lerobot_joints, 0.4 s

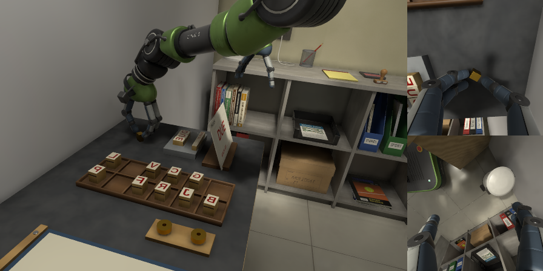R joints 0 42 34 0 -116 0, 613 -222 124, 0 0 -100, 100 0 0, 126, tips 0 -75 146, 12 74 147, -12 74 147. L joints -1 22 52 -23 -38 -145, 641 236 31, 0 0 -100, 94 35 0, 22, tips 0 20 145, 12 -19 146, -12 -19 147. Torso joints 742. Base. Camera 39 607 363, 63 -64 -44, -69 -72 8
{"right_j1.pos": 0.1, "right_j2.pos": 41.8, "right_j3.pos": 34.0, "right_j4.pos": -0.1, "right_j5.pos": -115.8, "right_j6.pos": -0.1, "right_grip.pos": 100, "right_thumb_x.pos": 0.0, "right_thumb_y.pos": -74.8, "right_thumb_z.pos": 145.6, "right_index_x.pos": 11.5, "right_index_y.pos": 73.6, "right_index_z.pos": 146.7, "right_middle_x.pos": -11.5, "right_middle_y.pos": 73.6, "right_middle_z.pos": 146.7, "left_j1.pos": -1.1, "left_j2.pos": 21.8, "left_j3.pos": 51.7, "left_j4.pos": -22.6, "left_j5.pos": -37.8, "left_j6.pos": -144.7, "left_grip.pos": 18, "left_thumb_x.pos": 0.0, "left_thumb_y.pos": 20.0, "left_thumb_z.pos": 145.3, "left_index_x.pos": 11.5, "left_index_y.pos": -19.2, "left_index_z.pos": 146.2, "left_middle_x.pos": -11.5, "left_middle_y.pos": -19.3, "left_middle_z.pos": 146.7, "t1.pos": 742.0, "forward.pos": 0.0, "left.pos": 0.0, "turn_left.pos": 0.0}

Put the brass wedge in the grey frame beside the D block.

{"right_j1.pos": 0.1, "right_j2.pos": 41.8, "right_j3.pos": 34.0, "right_j4.pos": 0.0, "right_j5.pos": -115.8, "right_j6.pos": -0.1, "right_grip.pos": 100, "right_thumb_x.pos": 0.0, "right_thumb_y.pos": -74.8, "right_thumb_z.pos": 145.6, "right_index_x.pos": 11.5, "right_index_y.pos": 73.6, "right_index_z.pos": 146.8, "right_middle_x.pos": -11.5, "right_middle_y.pos": 73.6, "right_middle_z.pos": 146.8, "left_j1.pos": -1.1, "left_j2.pos": 22.1, "left_j3.pos": 50.4, "left_j4.pos": -23.2, "left_j5.pos": -36.8, "left_j6.pos": -144.0, "left_grip.pos": 16, "left_thumb_x.pos": 0.0, "left_thumb_y.pos": 18.1, "left_thumb_z.pos": 145.3, "left_index_x.pos": 11.5, "left_index_y.pos": -17.8, "left_index_z.pos": 146.2, "left_middle_x.pos": -11.5, "left_middle_y.pos": -17.5, "left_middle_z.pos": 146.7, "t1.pos": 742.0, "forward.pos": -0.2, "left.pos": 0.0, "turn_left.pos": 0.0}
